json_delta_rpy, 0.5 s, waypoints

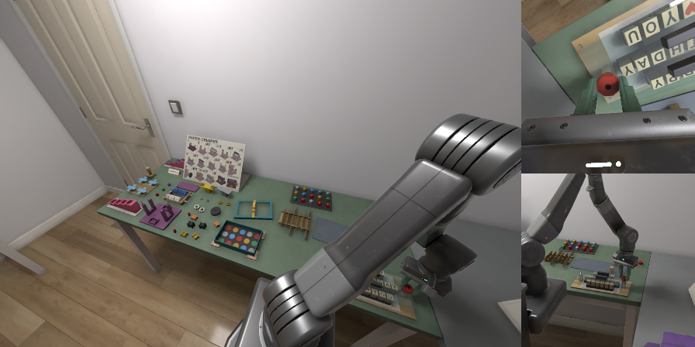R 315 -373 70, 0 0 -100, 34 94 0, 29. Base. Camera -87 27 751, 75 27 -60, 34 -94 0

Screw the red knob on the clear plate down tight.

{"arm": {"position": {"x": -0.6, "y": 0.4, "z": -0.1}, "rotation": {"roll": 0.0, "pitch": 0.0, "yaw": -57.0}, "grip": 0.00}, "base": {"forward": -0.1, "left": 0.1, "turn_left": 0.0}}
